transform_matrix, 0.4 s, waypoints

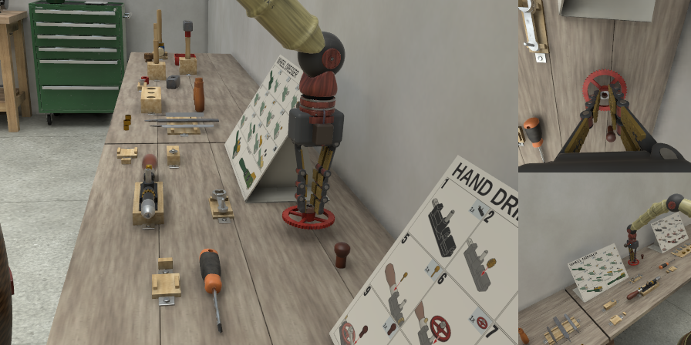R 729 -122 846, 0 0 -100, 96 -26 0, 17. Base. Camera 132 -909 1255, 49 80 -34, 86 -51 4
matrix: 0.263 0.965 -0.003 0.729 0.965 -0.263 -0.001 -0.122 -0.002 -0.002 -1.000 0.846; gripper: 0.017
base: 0.000 0.000 0.000

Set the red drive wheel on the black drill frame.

matrix: 0.293 0.956 -0.003 0.654 0.956 -0.293 -0.002 -0.045 -0.003 -0.003 -1.000 0.907; gripper: 0.000
